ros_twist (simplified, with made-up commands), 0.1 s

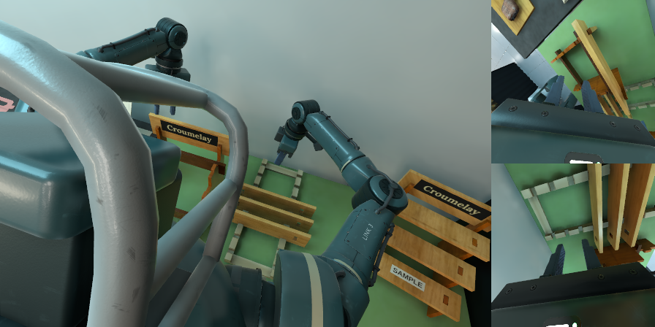R 572 -207 192, 2 15 -99, -98 18 1, 34. L 549 157 335, -28 13 -95, 49 -83 -26, 34. Base. Camera -22 -118 859, 63 2 -78, 15 -98 9

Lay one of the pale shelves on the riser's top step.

right_twist: {linear: {x: 0.009, y: -0.218, z: -0.160}, angular: {x: -0.30, y: 0.03, z: -0.03}}
right_gripper: {position: 0.034}
left_twist: {linear: {x: 0.000, y: 0.000, z: 0.000}, angular: {x: 0.00, y: 0.00, z: 0.00}}
left_gripper: {position: 0.034}
cmd_vel: {linear: {x: 0.000, y: 0.000}, angular: {z: 0.00}}
